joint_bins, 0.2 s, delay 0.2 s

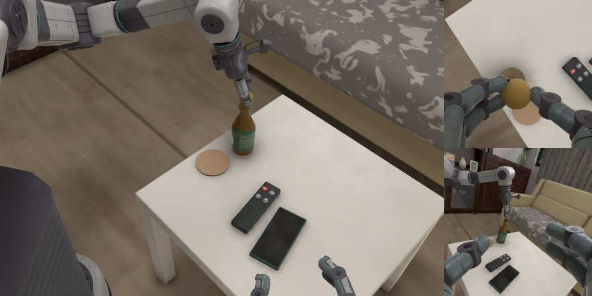R joints 49 22 -1 111 109 -86 23, 638 -109 840, -5 100 -7, 94 7 33, 61, tips 0 -40 145, 12 38 146, -12 38 146. L joints 25 54 12 115 -129 97 -69, 588 436 654, 28 8 -96, 17 -99 -4, 23, tips 0 20 145, 12 -19 146, -12 -20 146. Torso joints 40. Camera 559 -341 1327, -2 67 -74, 100 4 0

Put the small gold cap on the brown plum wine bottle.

128 128 128 128 128 128 128 123 128 128 128 128 128 128 128 128 128 126 128 130 129 128 128 128 17 128 130 129 128 126 128 128 127 128 128
